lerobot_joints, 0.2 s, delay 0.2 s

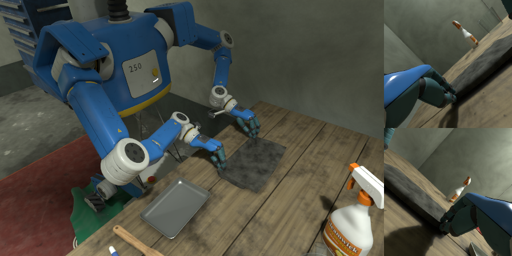R joints 54 25 -99 116 -16 -104 111, 453 14 32, 50 -1 -87, 86 -2 50, 0, tips 15 35 125, 22 50 125, 4 48 125. L joints 8 70 -59 129 -36 -57 100, 461 241 31, 50 -2 -86, -86 3 -51, 0, tips 15 -35 125, 22 -51 126, 4 -45 125. Torso joints 349. Base. Camera 809 -556 685, -53 62 -58, 79 61 -6
{"right_j1.pos": 54.2, "right_j2.pos": 25.3, "right_j3.pos": -99.1, "right_j4.pos": 116.1, "right_j5.pos": -16.4, "right_j6.pos": -104.3, "right_j7.pos": 110.5, "right_grip.pos": 0, "right_thumb_x.pos": 14.6, "right_thumb_y.pos": 35.2, "right_thumb_z.pos": 124.5, "right_index_x.pos": 22.0, "right_index_y.pos": 49.5, "right_index_z.pos": 125.5, "right_middle_x.pos": 3.9, "right_middle_y.pos": 48.2, "right_middle_z.pos": 125.5, "left_j1.pos": 8.3, "left_j2.pos": 69.7, "left_j3.pos": -58.6, "left_j4.pos": 129.3, "left_j5.pos": -36.0, "left_j6.pos": -57.1, "left_j7.pos": 100.3, "left_grip.pos": 0, "left_thumb_x.pos": 15.1, "left_thumb_y.pos": -35.5, "left_thumb_z.pos": 124.8, "left_index_x.pos": 21.7, "left_index_y.pos": -50.7, "left_index_z.pos": 125.7, "left_middle_x.pos": 3.7, "left_middle_y.pos": -45.4, "left_middle_z.pos": 124.8, "t1.pos": 349.1, "forward.pos": 0.0, "left.pos": 0.0, "turn_left.pos": 0.0}

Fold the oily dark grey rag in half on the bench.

{"right_j1.pos": 53.9, "right_j2.pos": 25.2, "right_j3.pos": -99.3, "right_j4.pos": 115.8, "right_j5.pos": -16.5, "right_j6.pos": -104.1, "right_j7.pos": 110.6, "right_grip.pos": 0, "right_thumb_x.pos": 20.5, "right_thumb_y.pos": 77.4, "right_thumb_z.pos": 101.7, "right_index_x.pos": 17.1, "right_index_y.pos": 21.3, "right_index_z.pos": 109.3, "right_middle_x.pos": 4.9, "right_middle_y.pos": 34.5, "right_middle_z.pos": 117.1, "left_j1.pos": 8.0, "left_j2.pos": 69.7, "left_j3.pos": -58.6, "left_j4.pos": 129.2, "left_j5.pos": -36.3, "left_j6.pos": -57.0, "left_j7.pos": 100.4, "left_grip.pos": 0, "left_thumb_x.pos": 20.6, "left_thumb_y.pos": -77.9, "left_thumb_z.pos": 101.8, "left_index_x.pos": 17.6, "left_index_y.pos": -23.1, "left_index_z.pos": 110.4, "left_middle_x.pos": 5.8, "left_middle_y.pos": -33.3, "left_middle_z.pos": 117.1, "t1.pos": 349.0, "forward.pos": 0.0, "left.pos": 0.1, "turn_left.pos": 0.0}
